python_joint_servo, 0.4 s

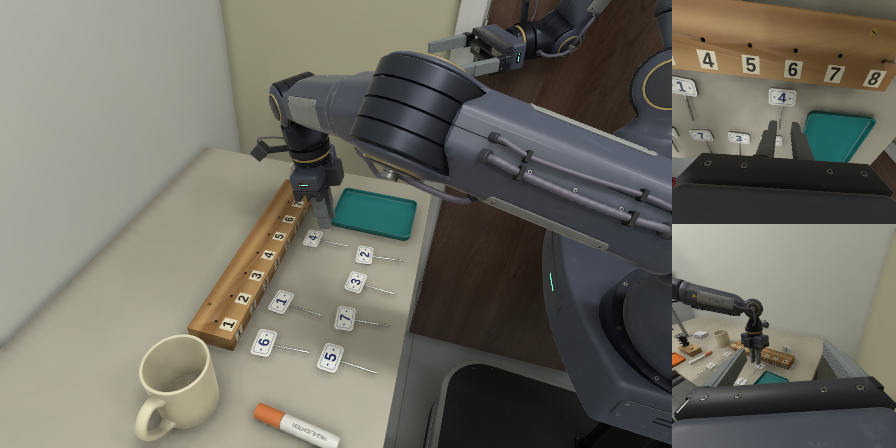R joints 30 13 -18 136 93 70 16, 410 -265 281, 82 55 -15, 55 -83 1, 110. L joints -4 78 34 56 132 -78 48, 548 -9 58, -22 -1 -98, 8 -100 -1, 20. Torso joints 541. Camera 349 544 553, 23 -72 -66, -94 -34 3
right.servo_j([0.525, 0.223, -0.315, 2.367, 1.615, 1.230, 0.282])
right.gripper.move(0.110)
left.servo_j([-0.072, 1.364, 0.593, 0.974, 2.299, -1.367, 0.829])
left.gripper.move(0.020)
torso.move(0.541)

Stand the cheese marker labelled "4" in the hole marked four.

right.servo_j([0.526, 0.223, -0.315, 2.367, 1.614, 1.231, 0.281])
left.servo_j([-0.079, 1.485, 0.611, 0.747, 2.365, -1.549, 0.710])
